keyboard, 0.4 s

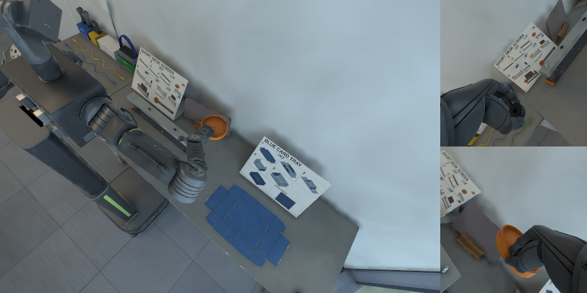R 34 935 575, 13 95 28, 38 -31 87, 0, tips 13 33 104, 18 44 106, 3 40 105, -10 41 101, -22 40 92. L -687 933 946, 0 100 0, -79 -1 -62, 21, tips 12 -20 104, 20 -54 105, 4 -55 104, -8 -36 47, -19 -35 43. Base. Camera 1251, 10 87 47, 99 -12 0

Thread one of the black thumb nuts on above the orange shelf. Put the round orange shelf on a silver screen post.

R> a65 f18 w42 q7 L> x15 thumb 0 4 2 index 0 -1 1 middle 1 -1 1
